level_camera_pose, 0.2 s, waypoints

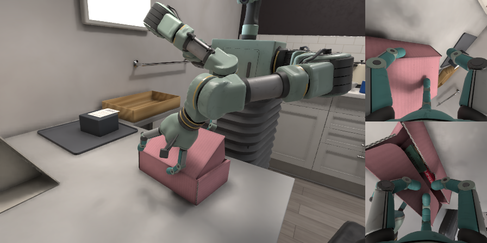R 64 272 621, -32 88 -35, 94 24 -25, 25, tips 0 -20 132, 17 10 133, -18 11 133. L -45 278 523, -44 78 44, -89 -34 -29, 94, tips 0 55 147, 48 -27 147, -47 -25 146. Base. Camera 381, 2 34 94, 100 -5 0
R516568405468588465594524475025t500500500i500500500m500500500 L489569381456578544411466471094t500500500i500500500m500500500 B500500500

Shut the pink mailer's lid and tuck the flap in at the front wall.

R516571406466586462593526475026t500499501i500499499m498499500 L489571382457582537410463477097i497496500m498492501
